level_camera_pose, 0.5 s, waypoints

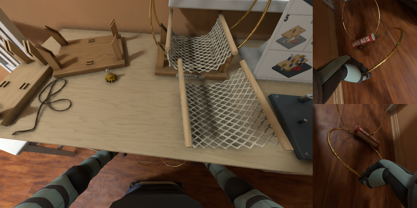R 267 907 87, 35 90 -26, -59 43 68, 0, tips 12 41 102, 18 39 104, 5 40 105. L -190 866 152, -46 89 -1, -82 -43 -37, 0, tips 11 -42 103, 18 -41 104, 3 -43 106. Base. Head 0 32. Camera 1064, 0 87 49, 100 0 0
R567727272535590474441543568000t500500500i500500500m500500500 L452717288454589499418457463000t500500500i500500500m500500500 B500500500 E500500

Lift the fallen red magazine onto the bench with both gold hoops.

R566727272t500509496i499497498m499496498 L452717286454589498419457459000t504488495i498509496m501506497 E501500
